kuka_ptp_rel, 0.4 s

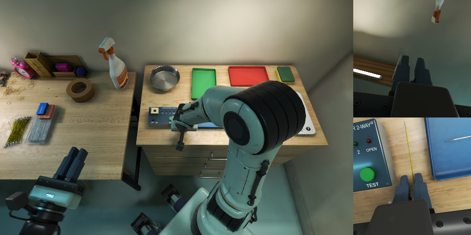R joints 85 -13 69 142 -43 17 67, 220 -300 15, 20 -19 -96, -71 -71 0, 11. L joints -1 -11 1 144 106 53 25, 289 33 252, 56 -82 -7, 83 56 2, 13. Torso joints 211. Camera 4 -45 714, 34 -34 -88, -71 -71 0

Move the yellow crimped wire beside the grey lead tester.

R: PTP_REL {A1 -4.08, A2 -0.21, A3 -4.02, A4 -0.31, A5 2.14, A6 0.98, A7 -2.38}
R: GRIP(11.6)
L: PTP_REL {A1 -0.10, A2 0.95, A3 0.09, A4 -0.57, A5 -1.02, A6 0.68, A7 -1.76}
